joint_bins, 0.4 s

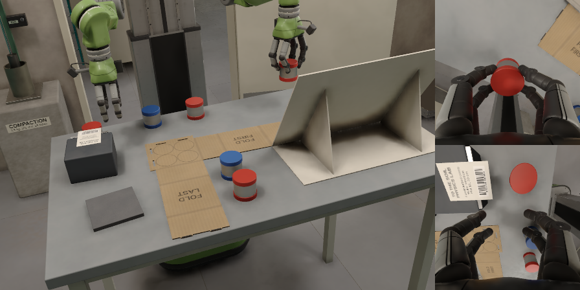R joints 13 -29 69 64 134 129 -52, 435 -275 112, 2 1 -100, -99 12 -1, 64, tips 18 -44 147, 18 36 146, -18 36 147, -18 -36 147. L joints 10 -23 63 70 124 143 -131, 445 263 141, 0 0 -100, 42 -91 0, 34, tips 19 25 146, 18 -25 146, -18 -25 146, -18 26 146. Torso joints 845. Base. Camera 1580 -306 635, -82 24 -52, 32 95 -8

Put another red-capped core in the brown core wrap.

166 118 122 134 139 113 102 126 128 130 128 128 128 128 128 128 128 128 128 128 128 128 128 128 128 128 128 40 128 128 128 128 128 128 128 128 128 128 128 128 128 128 128 128
